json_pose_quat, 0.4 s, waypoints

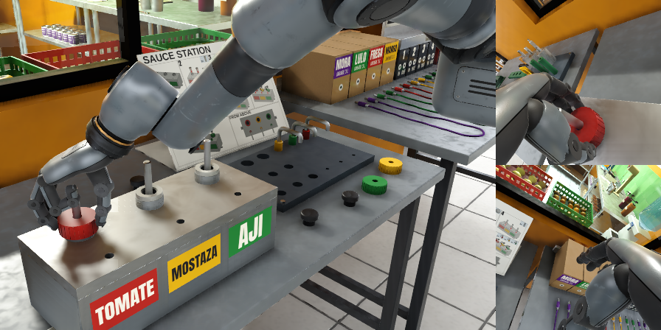R 432 -395 467, -1 0 -100, 90 -43 -1, 96, tips 17 -13 122, 29 106 123, 6 107 125, -18 107 121. L 497 531 151, 1 1 -100, -79 -61 -2, 47, tips 16 -15 123, 26 -79 125, 6 -78 125, -14 -42 57. Base. Camera -67 907 543, 51 -74 -43, -82 -58 3
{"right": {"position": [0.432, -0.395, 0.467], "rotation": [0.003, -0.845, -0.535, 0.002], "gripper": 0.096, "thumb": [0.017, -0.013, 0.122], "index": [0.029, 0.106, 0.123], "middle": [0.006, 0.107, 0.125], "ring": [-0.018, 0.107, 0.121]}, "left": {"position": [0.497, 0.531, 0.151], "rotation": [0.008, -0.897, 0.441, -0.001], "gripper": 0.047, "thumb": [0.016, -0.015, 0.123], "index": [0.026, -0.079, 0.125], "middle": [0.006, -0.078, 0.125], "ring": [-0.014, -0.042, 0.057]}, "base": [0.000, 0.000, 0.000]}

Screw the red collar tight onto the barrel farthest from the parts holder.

{"right": {"position": [0.432, -0.396, 0.466]}, "left": {"position": [0.496, 0.530, 0.151], "rotation": [0.004, -0.762, 0.648, -0.006], "gripper": 0.032, "thumb": [0.020, -0.047, 0.115], "index": [0.025, -0.061, 0.122], "middle": [0.006, -0.059, 0.119], "ring": [-0.013, -0.043, 0.056]}}
